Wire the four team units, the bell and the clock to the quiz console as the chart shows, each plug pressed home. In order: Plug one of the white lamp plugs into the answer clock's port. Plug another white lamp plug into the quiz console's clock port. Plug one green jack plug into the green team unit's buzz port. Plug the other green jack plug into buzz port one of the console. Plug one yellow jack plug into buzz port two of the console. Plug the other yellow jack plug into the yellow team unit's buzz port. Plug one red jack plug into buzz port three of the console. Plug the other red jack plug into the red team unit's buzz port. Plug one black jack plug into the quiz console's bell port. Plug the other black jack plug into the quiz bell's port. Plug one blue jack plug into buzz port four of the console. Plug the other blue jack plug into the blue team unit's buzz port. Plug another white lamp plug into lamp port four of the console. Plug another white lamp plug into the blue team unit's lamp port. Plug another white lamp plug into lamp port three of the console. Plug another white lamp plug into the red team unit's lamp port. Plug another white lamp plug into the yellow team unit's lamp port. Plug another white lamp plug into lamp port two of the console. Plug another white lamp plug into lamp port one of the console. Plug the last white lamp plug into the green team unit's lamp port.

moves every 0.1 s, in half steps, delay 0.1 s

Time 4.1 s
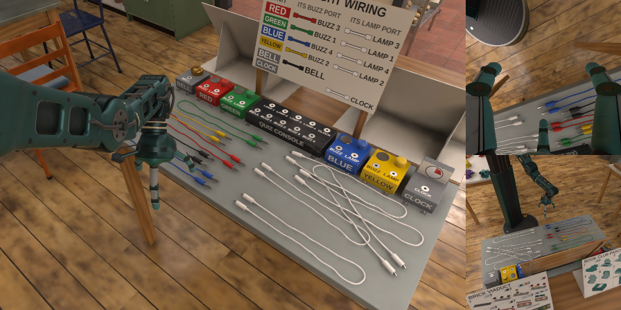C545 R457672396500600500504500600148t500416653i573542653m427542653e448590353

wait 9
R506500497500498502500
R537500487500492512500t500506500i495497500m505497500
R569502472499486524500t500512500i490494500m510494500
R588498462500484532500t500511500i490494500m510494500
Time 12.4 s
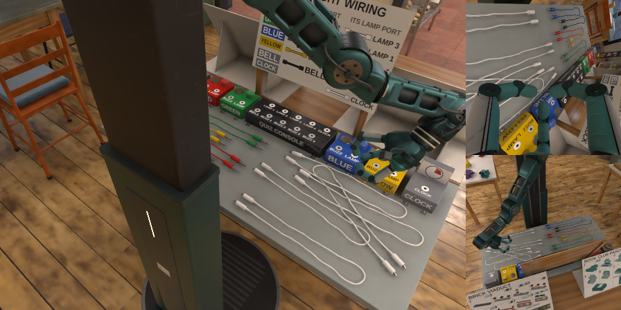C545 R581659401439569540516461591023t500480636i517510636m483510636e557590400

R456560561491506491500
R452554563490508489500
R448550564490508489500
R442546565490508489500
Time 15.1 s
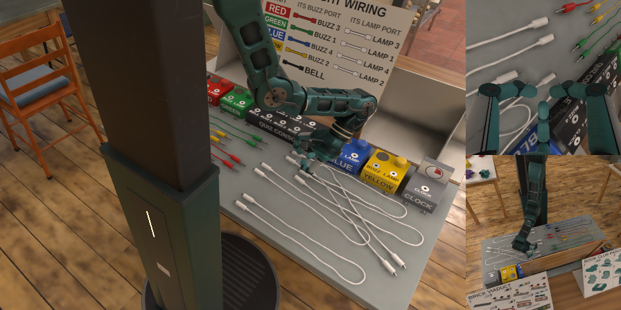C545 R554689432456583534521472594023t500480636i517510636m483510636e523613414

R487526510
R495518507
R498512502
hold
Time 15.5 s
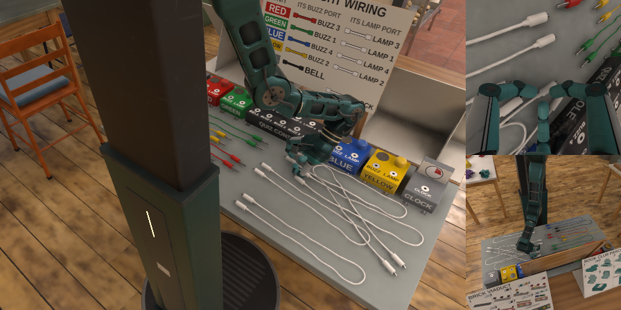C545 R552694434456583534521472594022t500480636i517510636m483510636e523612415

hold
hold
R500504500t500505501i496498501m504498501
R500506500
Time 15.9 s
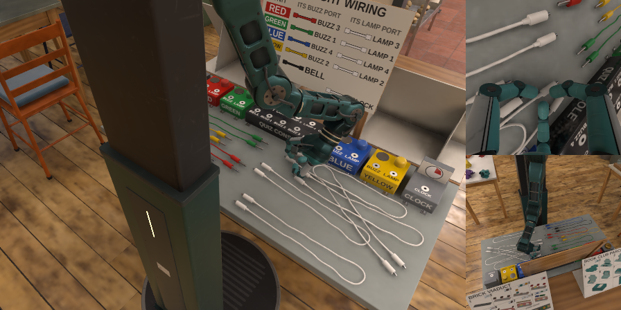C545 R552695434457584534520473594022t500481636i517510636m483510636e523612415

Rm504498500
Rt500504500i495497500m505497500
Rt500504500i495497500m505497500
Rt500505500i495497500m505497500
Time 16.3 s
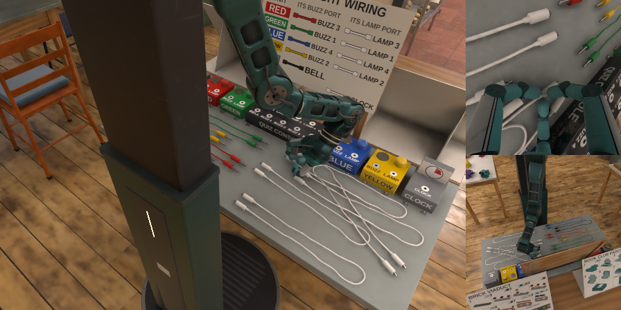C545 R552695434457583534521472594012t500486637i513507637m488507637e524612415

Rt500505500i495497500m505497500
Rt500503497i495497496m506497495
R500502500t500510490i487493488m515492486
Rt500516484i481489480m522487476
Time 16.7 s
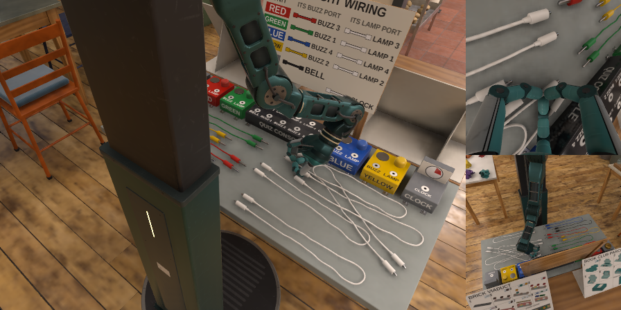C545 R552695434457583534521472594005t500489638i509505637m490506639e524612415

R500500500t500518485i481489482m523487476
Rt500517487i483490485m522487479
R500492500t500513490i487493489m518490484
R500484500
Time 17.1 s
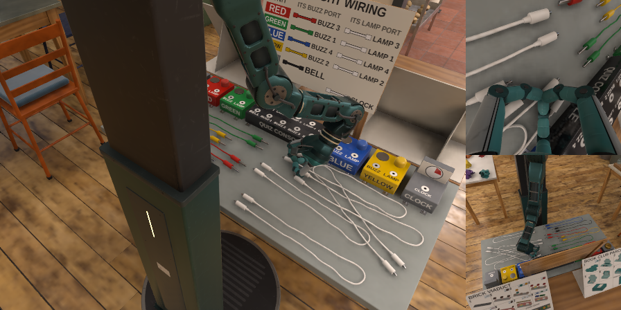C545 R552696434457583534521472594000t500490636i505503633m491505637e524612415

R500474500t500514490
R500468500i487492488m518489483
R498476500
R498490500t500515488i486492487m519489482
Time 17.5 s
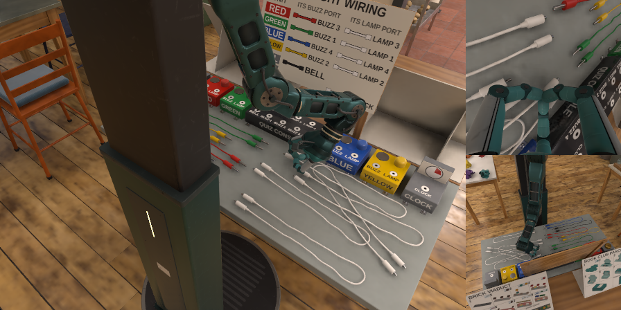C545 R552691434457583534521472594000t500490637i505503634m491505637e521613414

R500498500
hold
Ri485491487m520489482
Ri485491486m520488481
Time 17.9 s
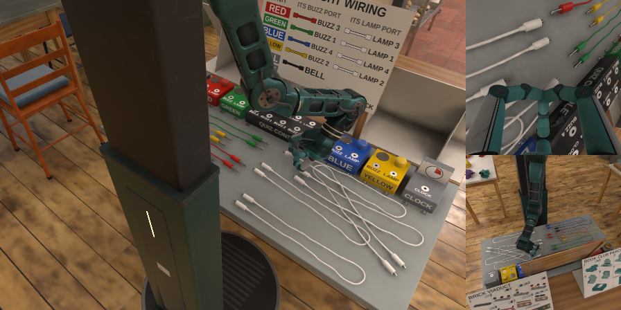C545 R552689434457583534521472594000t500490637i505503634m491505637e521613414

R505498495500498498500t500516487m521488480
R527482474496494486500i484491485m521488479
R550468451492492475500i483490484
R560460441492490469500t500517486m522487478
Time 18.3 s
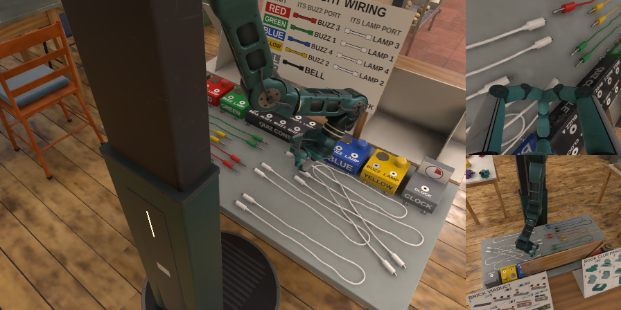C545 R554688431459585533518472594000t500490637i505503634m491505638e520614413

R565460445489488467500t500518484i481489481m524486475
R568464454489488467500t500519484
R572470464490488469500
R575474471490486469500
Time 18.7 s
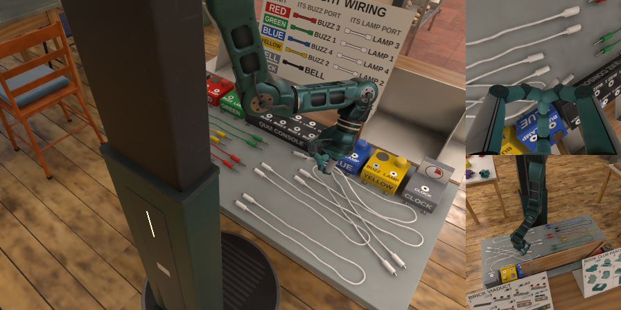C545 R570680419480595523503477597000t500490637i505503634m491505638e517614411

R578476477491486467500
R578476479491486467500
R580476477491488467500
R579474475489488467500
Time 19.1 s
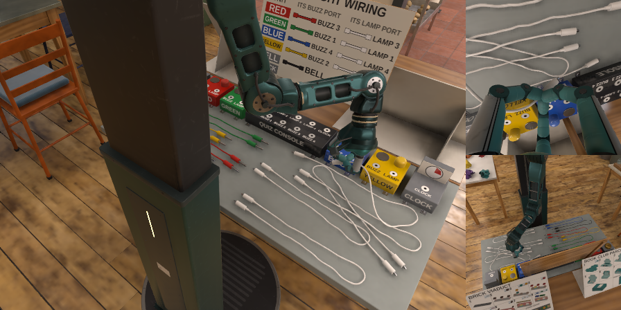C545 R584675415497598517490483598000t500490637i505503634m491505638e519614411

R575474475489488467500
R571474476489488467500
R571474476489488467500
R570476478489486467500
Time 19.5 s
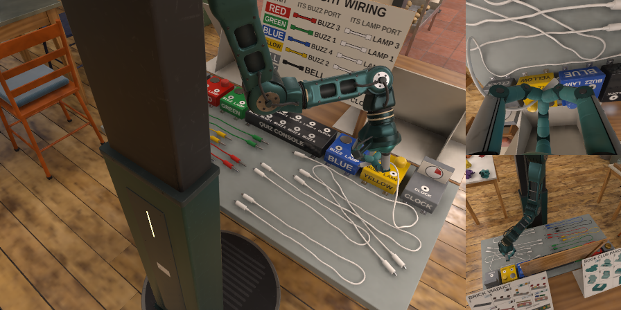C545 R601670409519598511478493597000t500490637i505503634m491505638e521613411

R570480480491486467500
R570486482491486467500
R572490482491486467500
R574498480491486467500
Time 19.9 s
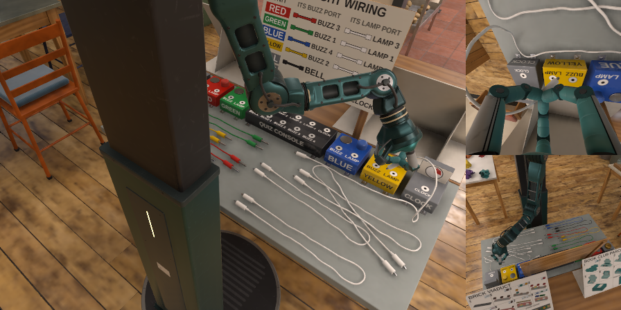C545 R617665405540591508469506595000t500490637i505503634m491505638e522613410

R574504478493486467500
R570510478494484469500
R562514481494480471500
R539516489493480477500
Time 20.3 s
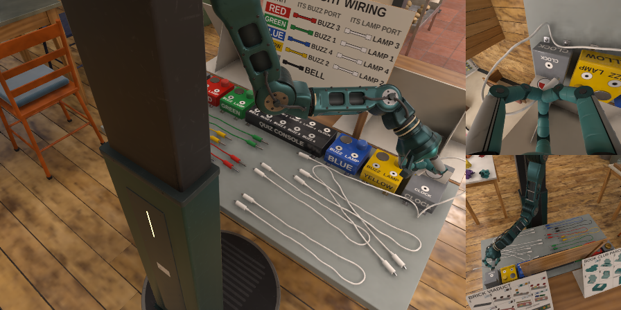C545 R633665401559581508461519590000t500490637i505503634m491505638e527612409

R516516496491480481500
R504516499490480483500
R502516502490482485500
R502518502493488491500
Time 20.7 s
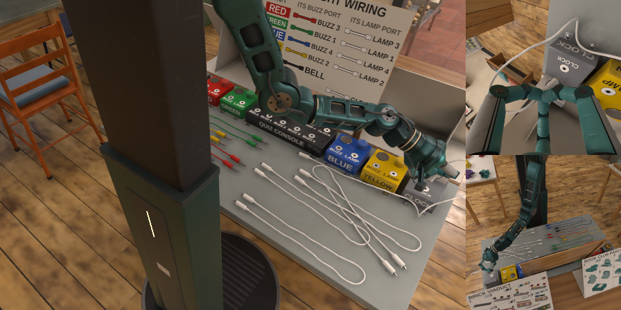C545 R639669399569571514451532581000t500490637i505503634m491505638e528611406

R500518502
R500512500
R500506500
hold
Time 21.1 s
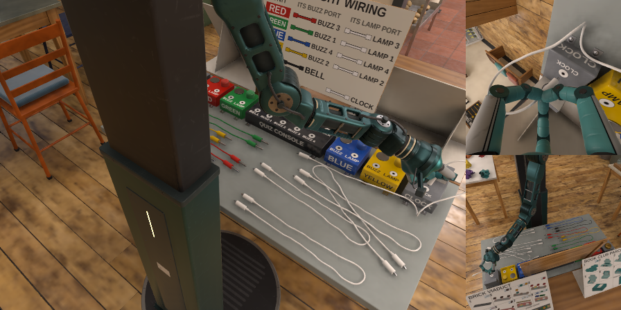C545 R639672400570570515449535578000t500490637i505503634m491505638e529611406

hold
hold
hold
R500502500
R500506500500502500500
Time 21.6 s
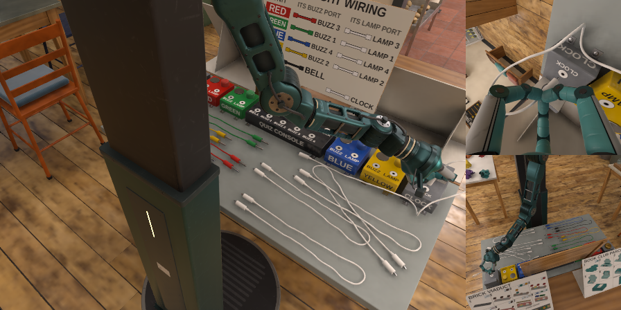C545 R639672400570570515449535578000t500490637i505503634m491505638e529611406

R498510500502502500500
R498512502
R498512500
R500512500
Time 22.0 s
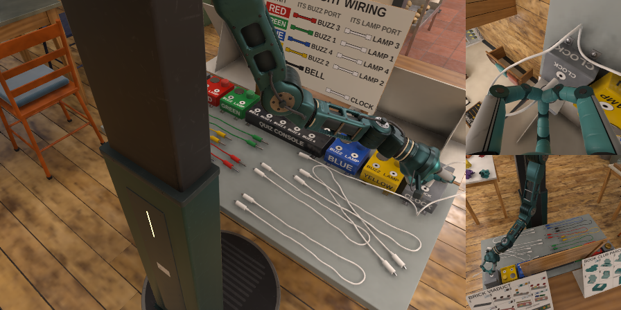C545 R639674400570569515450534579000t500490637i505503634m491505638e530610406

R498512498
R494510499
R492508499
R490512499
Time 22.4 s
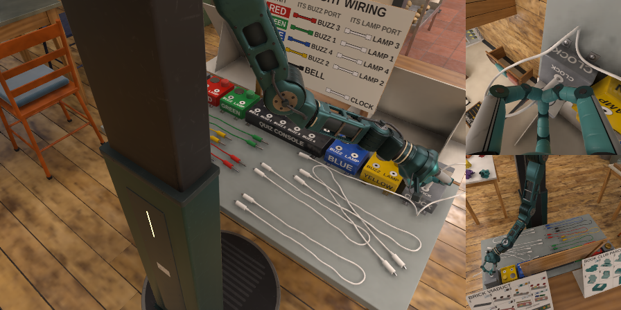C545 R638676400571569515450534579000t500490637i505503634m491505638e531610406

R492516499
R492520499
R492524499
R492524499
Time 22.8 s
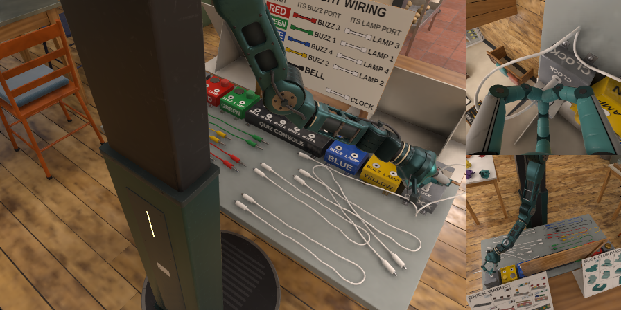C545 R638676399571568515450535579000t500490637i505503634m491505638e531610406

hold
R496514501
hold
hold
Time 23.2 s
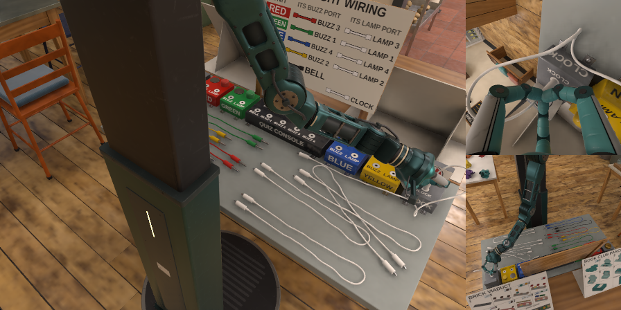C545 R637678399571568515450535579000t500490637i505503634m491505638e532609406

hold
R496504499500500502500t500516488i484491485m522488480
R498496498500500500500t500499504i500500504m505497500
R500494498t500474514i522512514m479512513
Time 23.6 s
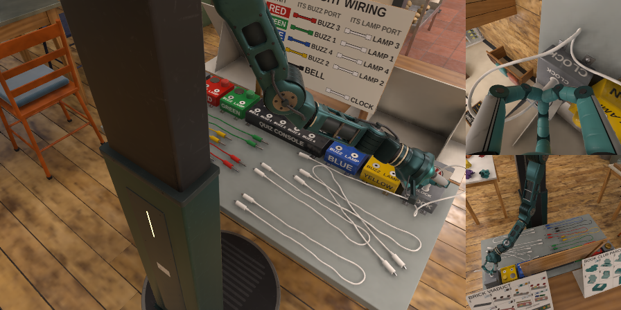C545 R637677399571569515450534579000t500490637i505503635m491505638e531610406

R498492498t500464514i532519515m470518513
R485486496t500465510i533519513m464521512
R471480494t500483503i532518510m480511504
R460462491t500495501i512507504m493504501
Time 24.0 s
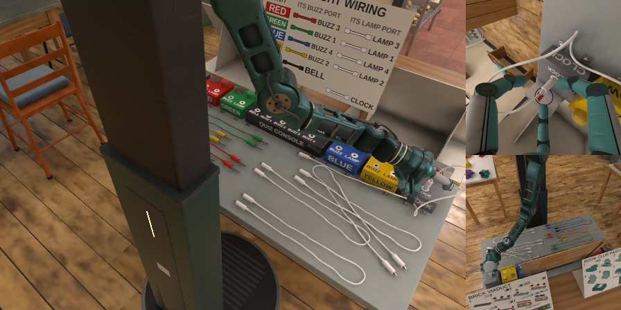C545 R635675399571568515450535579068t500455652i534519650m462522653e528611406

R447456495i503502501
R432470522
R422492551498502500500m501499500
R416504566496502503500
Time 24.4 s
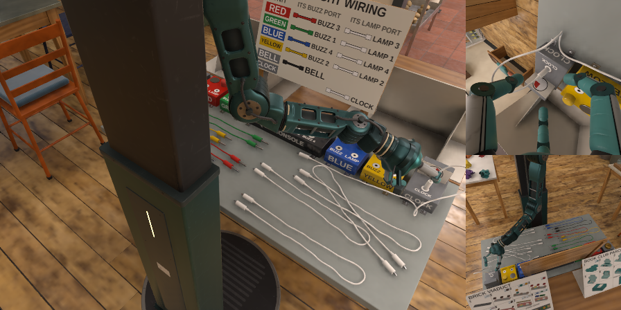C545 R623669401571569515450535580077t500454653i541524652m459524653e512616407

R417504568496502503500
R416504566
R416506562498500502500
R413506560499498504500
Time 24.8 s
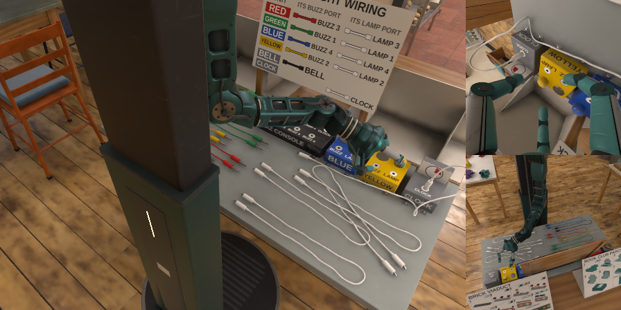C545 R606669414571570512451536579077t500454653i541523652m460523653e496617407

R414508562
R414512564500496502500
R420516562500496502500
R435516553502496502500
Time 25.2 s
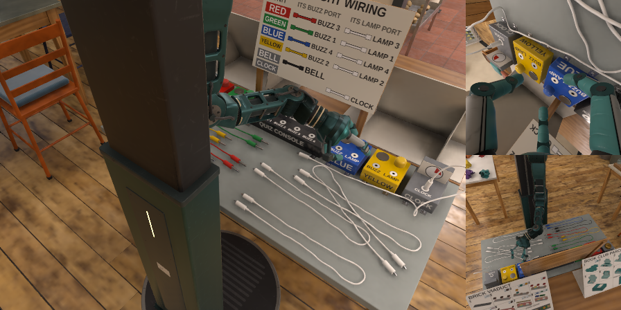C545 R587671427569571512449536578077t500454653i541523652m460523653e486616401

R451514541502496502500
R473510524
R491506509
hold
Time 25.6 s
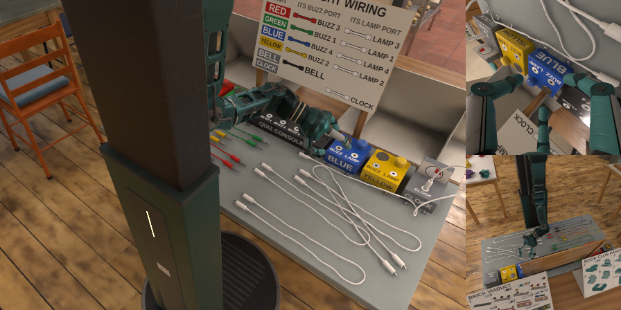C545 R578673434569571514448535578077t500454653i541523652m460523653e485616397

hold
hold
R507518509
R514534516
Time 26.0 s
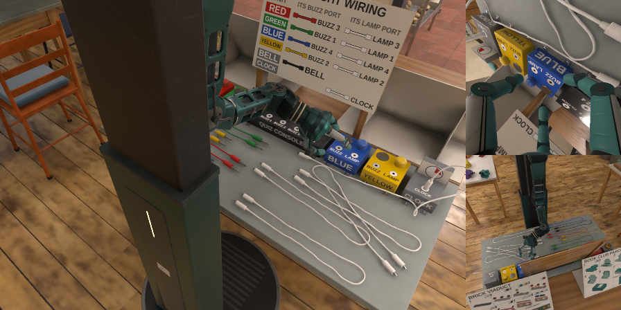C545 R579674434568572514448535578077t500454653i541523652m460523653e485616397

R514540516
R510538511
R505534505
R501526504
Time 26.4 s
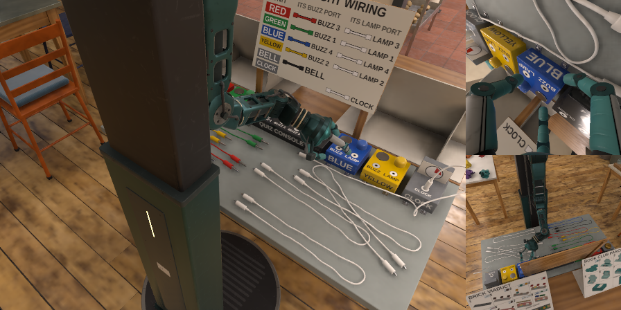C545 R581682437568572514448535578077t500454653i541523652m460523653e490617401

R498518500
R498512500
R486506500
R470502500
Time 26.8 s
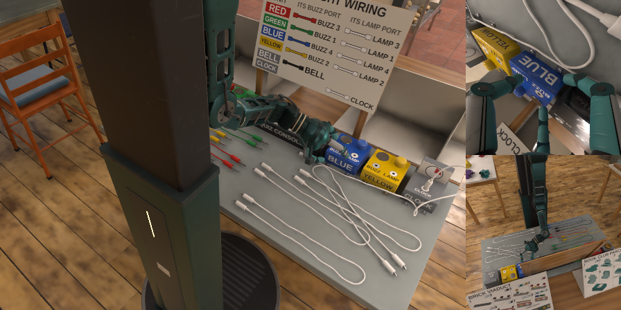C545 R581685438568572514448535578076t500454653i540523652m460523653e492617403

R460500500
R459500498
R460500500
R460502500
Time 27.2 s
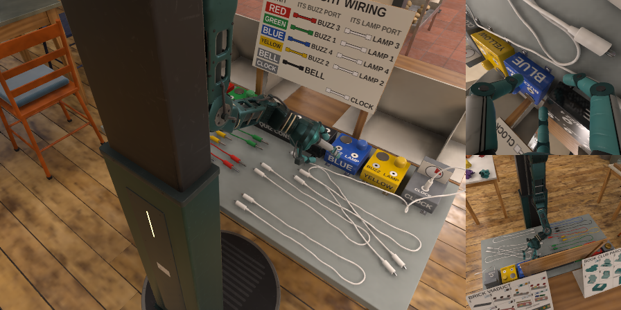C545 R573685437568572514448535578076t500454653i540523652m460523653e489617399

R460500502
R464498499
R476488499
R488478500
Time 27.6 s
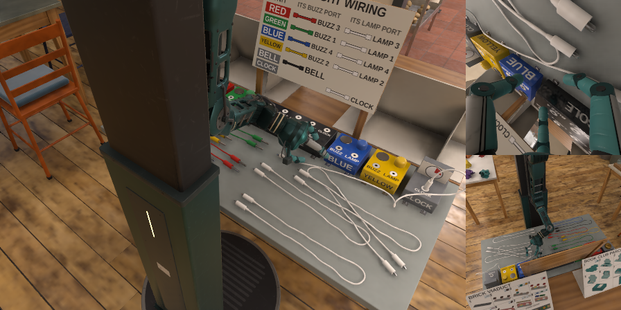C545 R565685437568572514448535578076t500454653i540523652m460523653e488616394

R498470500
R502470502
R504480501
R502492500
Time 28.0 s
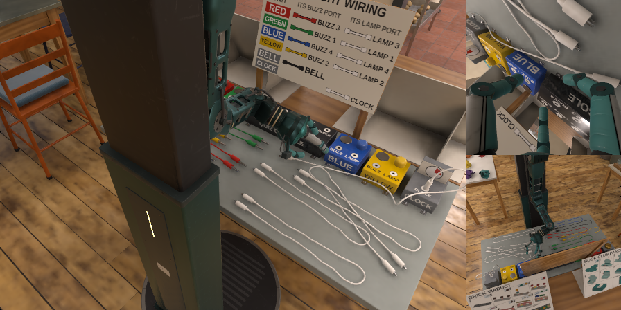C545 R565679438568572514448535578076t500454653i540523652m460523653e487615391

hold
hold
hold
hold
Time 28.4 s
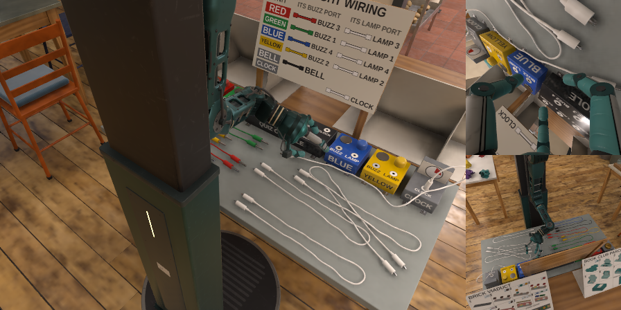C545 R565679437568572514448535578076t500454653i540523652m460523653e487615391

R502500502500502500500
R512508512500514500500
R522516525500524500500
R522524527500518500500
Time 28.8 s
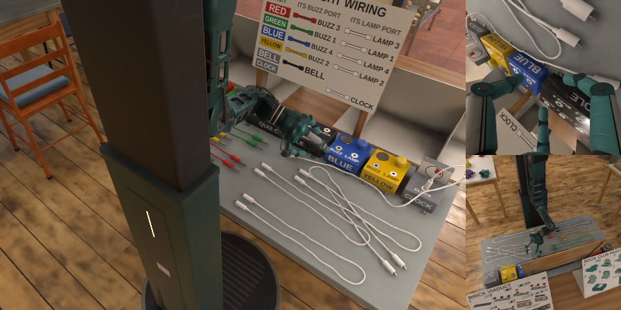C545 R566680439569572510453535581076t500454653i540523652m460523653e488616393

R515530518
R507524507
R498514500
R484506490
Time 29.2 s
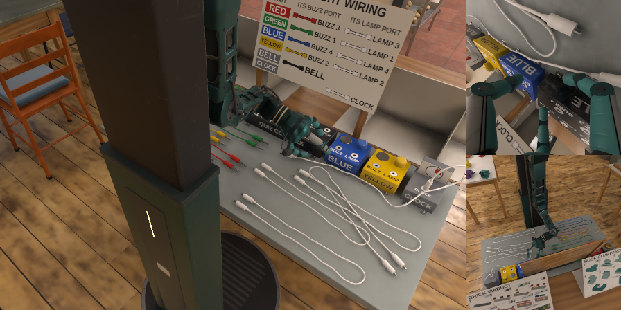C545 R569685442570571506457535583076t500454653i540523652m460523653e494617403

R473504483
R467502480
R465500481
R465500479
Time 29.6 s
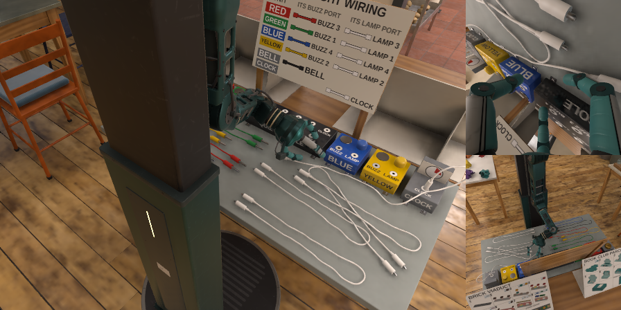C545 R562686438570572506457535583076t500454653i540523652m460523653e492617398

R469498480
R480490487
R493482495
R500476500
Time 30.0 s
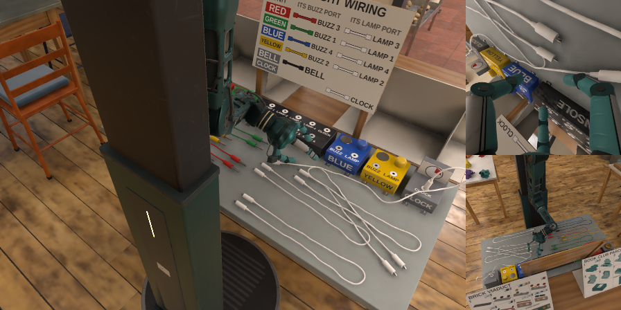C545 R558684435570572506457535583076t500454653i540523652m460523653e491616393

R500474500
R500482500
hold
R500498500
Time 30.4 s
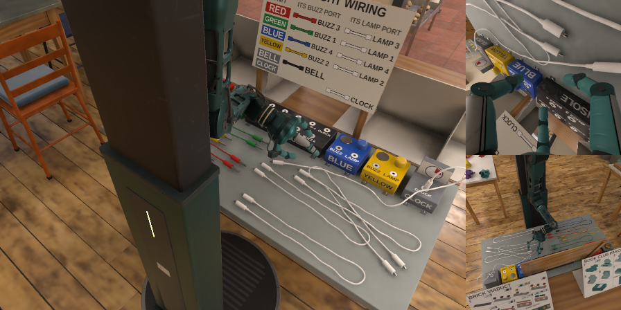C545 R558680435569572506457535583076t500454653i540523652m460523653e490615391

hold
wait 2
R498498500498506514500t500506494i495497495m505497495
R494496499498512529500t500510490i490494488m510494488
R490496499499514535500t500512486i489494485m511494485
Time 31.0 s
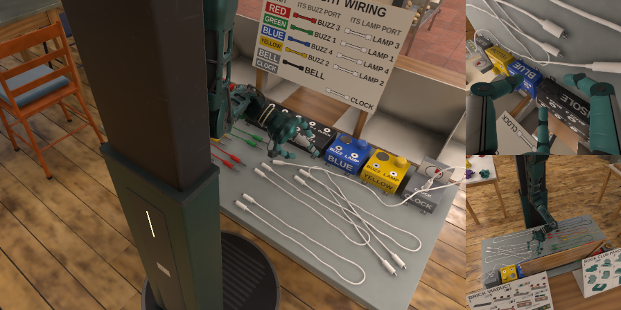C545 R558680435567574505457534584074t500455652i539522652m461523652e490616391

R487498496499512535500t500512489i490494489m510494489
R487500494499510535500t500509493i491495494m509495494
R489502491499508535500i491495498m509495498
R488504489501508536500i495497499m505497499
